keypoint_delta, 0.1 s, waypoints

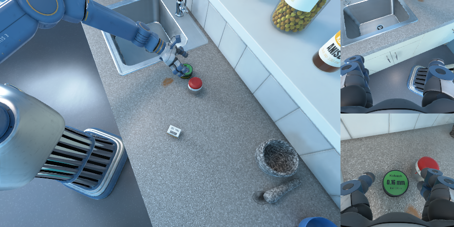R 45 598 499, 80 58 -15, -9 -12 -99, 83, tips 0 -54 116, 15 52 118, -16 52 117. L -631 480 614, 74 67 5, 7 0 -100, 115, tips 0 72 116, 15 -71 117, -15 -71 117. Camera 674, -2 92 38, 100 3 0

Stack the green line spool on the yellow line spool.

R466459506502502518499497483t500491500i500509500m500509500 L500500500
